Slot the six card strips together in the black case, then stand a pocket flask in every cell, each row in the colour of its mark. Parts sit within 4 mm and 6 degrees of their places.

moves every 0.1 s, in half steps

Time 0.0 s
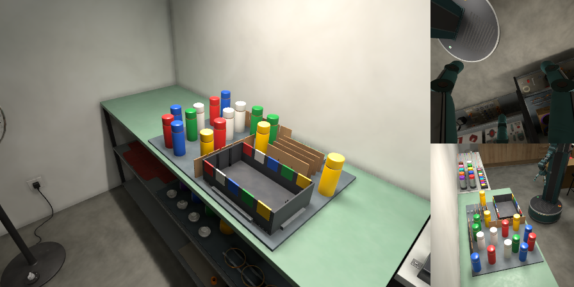C531 R495647246500600500523500597148t500416653i573542653m427542653e485562204

hold
R499498502500498500500t500506500i495497500m505497500
R499496506502496501500t500512500i490494500m510494500
R501494512504492502500t500511500i490494500m510494500
R501492516506488501500t500509500i491495500m509495500
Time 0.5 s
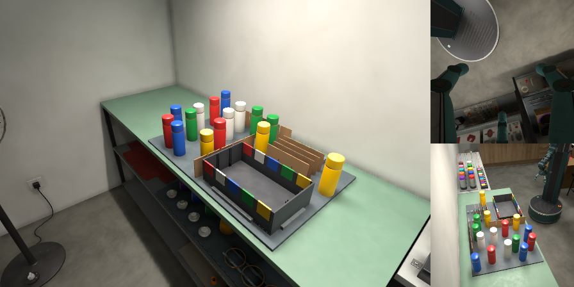C531 R495646247499600501521499598130t500427653i564537653m436537653e485562205

R503488521508484502500t500506500i491495500m509495500
R503486526508480502500t500505500i491495500m509495500
R503484530510476503500t500505500i491495500m509495500
R501480536512472503500t500507500i491495500m509495500
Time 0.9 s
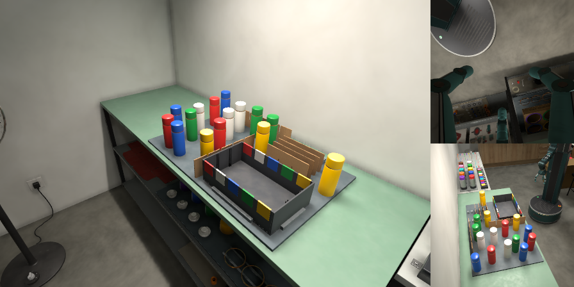C531 R496643252498600507507493600109t500434653i553531653m447531653e485562205

R501476536512472503500t500508500i491495500m509495500
R501476536511470501500t500508500i490494500m510494500
R501476534511470501500t500508500i490494500m510494500
R500474533510468503500t500508500i490494500m510494500
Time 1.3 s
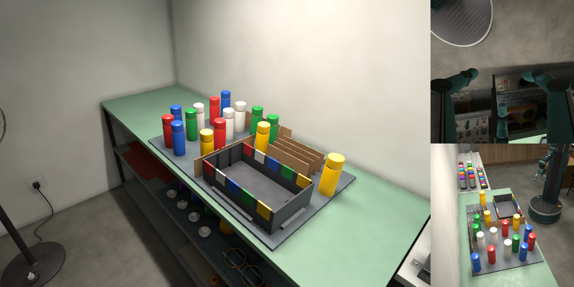C531 R496638260494599514486485598085t500444653i542524653m458524653e485561206

R501474529508470502500t500508500i489494500m511494500
R501472529509470500500t500509500i489494500m511494500
R500472529507470499500t500512500i489494500m511494500
R499470526507468499500t500512500i495497500m505497500
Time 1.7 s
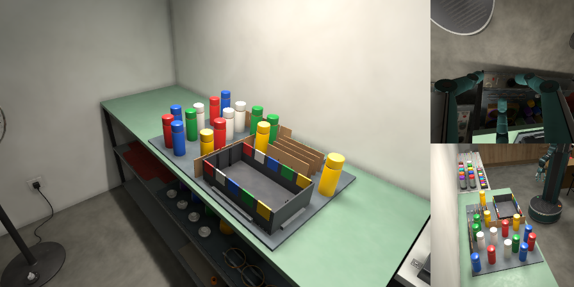C531 R496633266490598518466480592058t500455653i529517653m471517653e484561208

R499470526505468498500t500513499i495497499m505497499
R499470524505468498500t500513499i496498499m504498499
R502468523505468498500t500504499i493496498m507496498
R501468521504468497500t500509497i484491494m516491494
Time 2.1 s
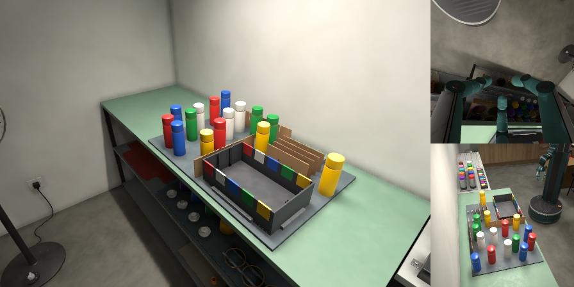C531 R496626271486597519445477580040t500470652i524514652m476514652e484561209

R502468519504468495500t500503500i500500501m500500501
R500468518504468495500t500507498i495497498m505497498
R501468516503468495500t500499502i508504503m492504503
R502466514501470494500
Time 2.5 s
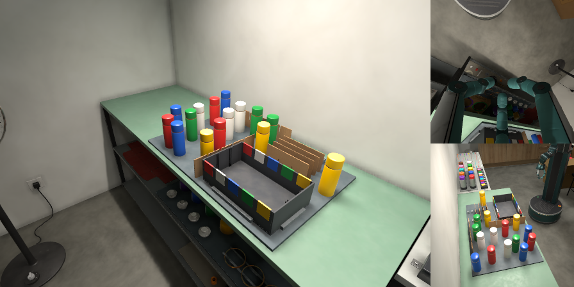C531 R496620274485597518428477565028t500475651i518510650m482510650e484560210

R505464513501470494500
R503464512501470494500
R504464511499468493500
R505464509498468490500
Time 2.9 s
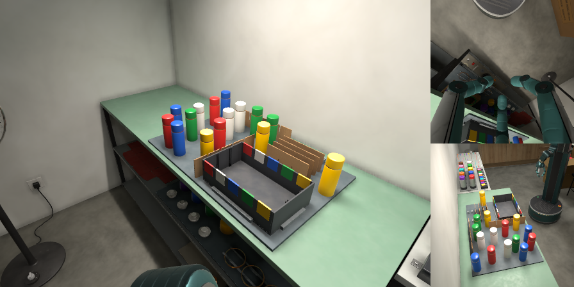C531 R497612277486598515414481548038t500473653i523514652m477514652e483560212

R507462508498470490500
R508462506496470489500
R507460503496470489500
R507460503494470488500
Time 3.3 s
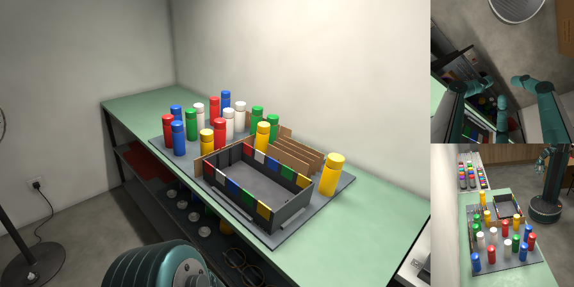C531 R498604278491599510405489528038t500473653i523514652m477514652e482559213

R510458503494472488500
R511458501494472488500
R512460499494474488500
R510464498493476488500
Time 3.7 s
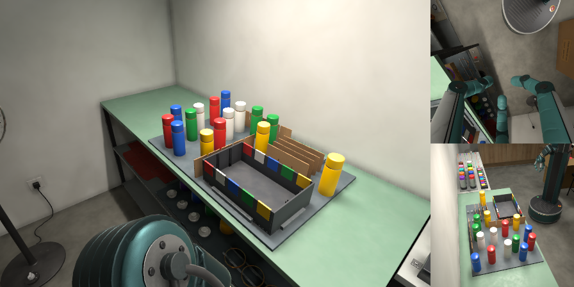C531 R501596278498600505400497509038t500473653i523514652m477514652e482559214

R508468497494480490500
R508474497495484491500
R507480499496488494500
R504486500498492495500
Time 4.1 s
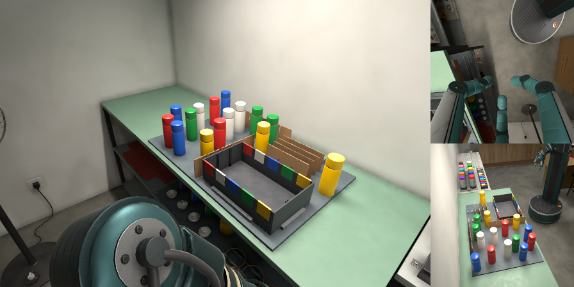C531 R502590277504600501400504497038t500473653i523514652m477514652e481559215

R503492499499496497500
hold
hold
hold
B500500505
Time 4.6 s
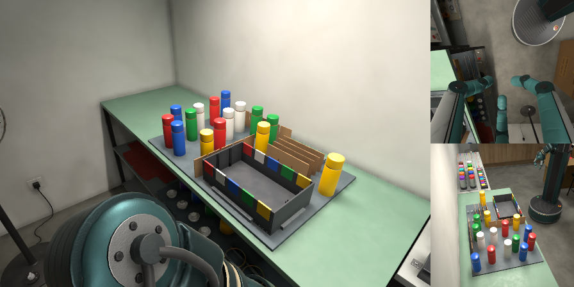C531 R503589277505600501400505495038t500473653i523514652m477514652e481559215

B500500518
R497500501 B500500537
B500500554
R496500500498498499500 B500500565
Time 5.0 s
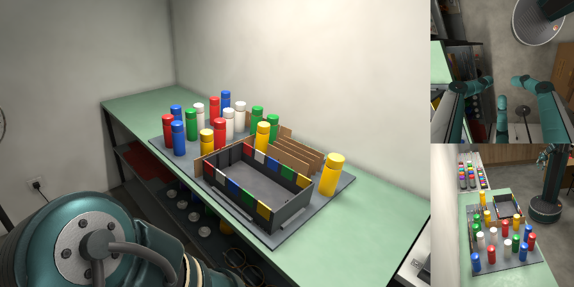C531 R493589279505600501401505486038t500473653i523514652m477514652e477559216

B500500570
B500500569
B500500563
B500500551
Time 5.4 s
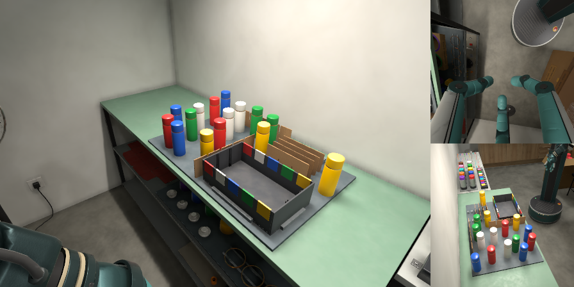C531 R470589280505600501406505467038t500473653i523514652m477514652e467558215

B500500535
B500500516
R502500501 B503500503
R504500502 B508500498
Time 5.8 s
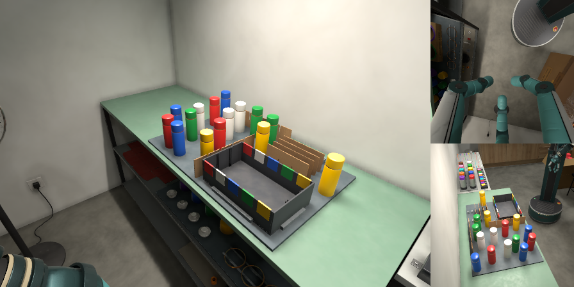C531 R463589280505600502408505461038t500473653i523514652m477514652e463558215

B515500499
B522500499
R497502505500502500500 B529500500
R498502504 B536500500
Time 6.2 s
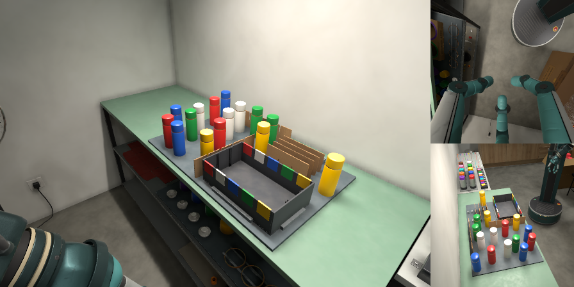C531 R462589288505600502408505461038t500473653i523514652m477514652e463558223

R499502502500500500500 B542500500
R501502503 B547500500
B552500500
B557500500
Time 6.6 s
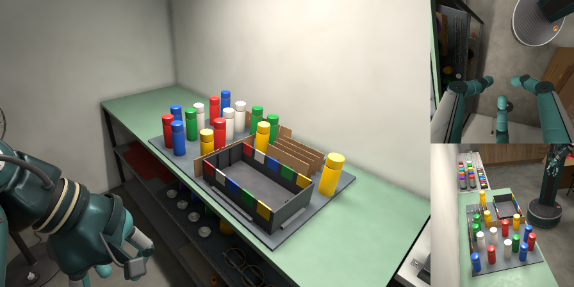C531 R460589307505600502408505461038t500473653i523514652m477514652e461559241

B562500500
B566500500
B569500500
B572500500
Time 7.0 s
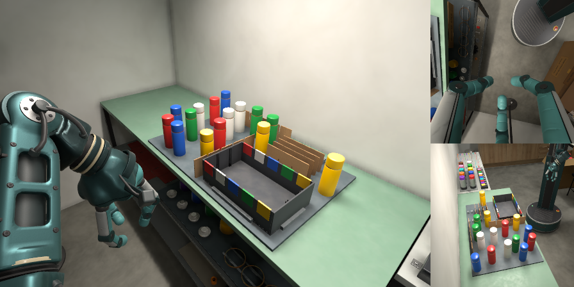C531 R457589333505600502408505461038t500473653i523514652m477514652e458559268

B574500500
B576500500
B577500500
B578500500
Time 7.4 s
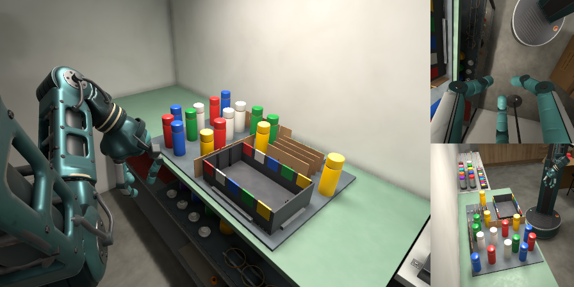C531 R454589364505600502408505461038t500473653i523514652m477514652e454559298

B578500501
B577500501
B576500500
B574500500
